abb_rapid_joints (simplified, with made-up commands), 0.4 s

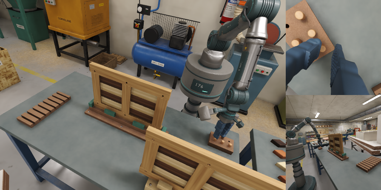R joints -15 46 111 -7 12 161, 558 138 855, 17 2 -99, 65 -76 10, 23. Torso joints 255. Base. Camera 1249 -82 1535, -74 -24 -63, -39 92 10
MoveAbsJ [-15.4,46.4,111.3,-6.9,12.4,161.2], v10, fine, tool0;
g_MoveTo 23.4;
Set_torso [255.4];
Set_base [0.0,0.0,0.0];

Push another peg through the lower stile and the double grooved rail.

MoveAbsJ [-20.4,47.3,109.6,-0.7,22.4,158.9], v200, fine, tool0;
Set_base [0.0,0.1,0.0];
